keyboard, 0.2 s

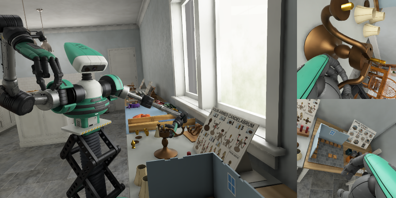R -311 28 589, -1 100 0, 96 1 -29, 27, tips 15 26 124, 24 68 126, 7 68 126, -10 40 67, -21 39 59. L 41 412 1197, -97 -12 -22, -4 -78 62, 2, tips 17 -34 106, 19 -56 107, 6 -45 62, -10 -43 56, -22 -42 51. Base. Camera 538, -1 16 99, 100 8 0

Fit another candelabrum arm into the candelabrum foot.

R> x1 L> z2 thumb 1 2 0 index 0 -2 0
